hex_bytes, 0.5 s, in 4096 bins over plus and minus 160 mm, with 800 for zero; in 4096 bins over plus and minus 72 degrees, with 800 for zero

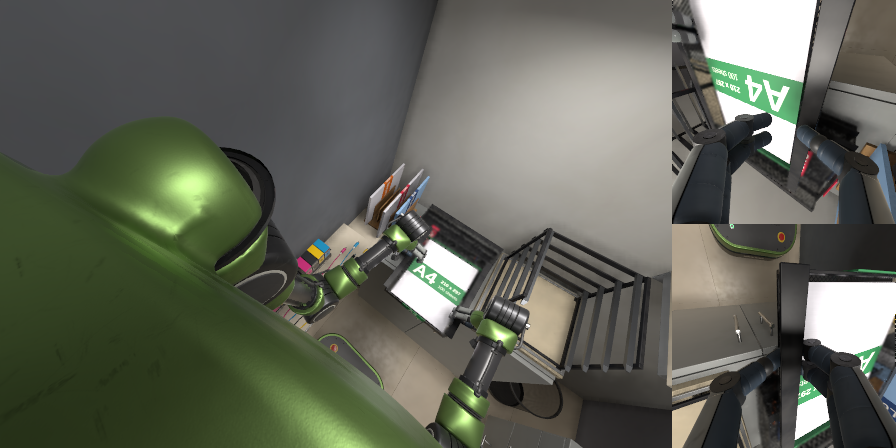R 417 823 150, -26 91 33, -74 -40 54, 0, tips 0 -6 144, 12 10 145, -12 8 145. L 296 779 364, 53 84 -15, -63 50 59, 26, tips 0 23 144, 12 -21 146, -12 -20 146. Base. Camera 974, 0 84 55, 100 0 0

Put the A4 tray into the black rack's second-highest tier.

800800800800800800FFF8008008008008008008008008007468FA8288287978D3C7580084C82F8007B981C800799820800800800
